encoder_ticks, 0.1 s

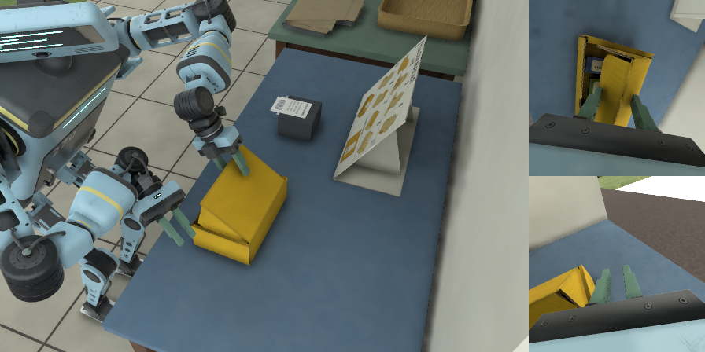R joints 117 35 -94 129 20 -115 104, 543 -185 913, 83 -37 -42, -40 -92 2, 22. L joints 142 20 -106 103 -102 73 -6, 568 40 915, 47 -2 -88, 88 -4 47, 51. Torso joints 321. Base. Camera 937 -680 1755, -26 63 -73, 93 37 -1
3374,2441,974,3515,2278,744,3235,22,3668,2270,847,3222,883,2878,1983,51,321,0,0,2048

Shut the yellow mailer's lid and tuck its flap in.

3375,2442,974,3516,2276,744,3235,22,3672,2271,820,3262,838,2860,2037,56,320,0,0,2048
